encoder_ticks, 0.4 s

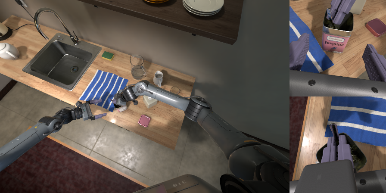R joints 42 11 -63 73 -46 -26 43, 515 111 134, 22 59 -78, 94 -35 0, 7. L joints 63 54 -111 81 -4 39 -132, 489 201 151, 15 -87 -47, -99 -17 0, 94. Torso joints 786. Base. Camera 214 -15 881, 35 -10 -93, -28 -96 0
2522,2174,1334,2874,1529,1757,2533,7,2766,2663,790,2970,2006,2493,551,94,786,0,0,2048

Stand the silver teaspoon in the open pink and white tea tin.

2520,2173,1332,2870,1534,1759,2528,0,2766,2663,790,2970,2006,2493,551,94,786,0,0,2048
